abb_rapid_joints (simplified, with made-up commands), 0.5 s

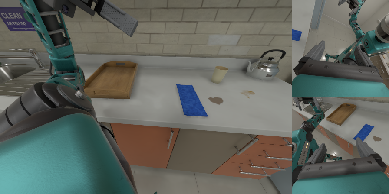R joints 80 36 -29 110 -61 85 -7, 349 -60 1229, -5 87 -49, 100 3 -4, 94. L joints 30 73 52 129 -31 91 33, 177 240 1243, 32 -85 -42, -78 -49 39, 94. Torso joints 147. Camera 95 67 1234, 50 61 -61, 77 -63 0
T_ROB_R: MoveAbsJ [80.4,36.4,-28.9,109.6,-60.9,85.2,-6.9], v10, fine, tool0;
T_ROB_R: g_MoveTo 94.0;
T_ROB_L: MoveAbsJ [29.7,72.8,52.5,128.9,-31.1,91.2,32.6], v10, fine, tool0;
T_ROB_L: g_MoveTo 94.0;
Set_torso [146.7];

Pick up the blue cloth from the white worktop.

T_ROB_R: MoveAbsJ [80.4,36.3,-29.0,109.5,-60.9,85.2,-6.9], v10, fine, tool0;
T_ROB_L: MoveAbsJ [31.7,71.8,46.1,127.2,-35.5,90.2,33.5], v60, fine, tool0;
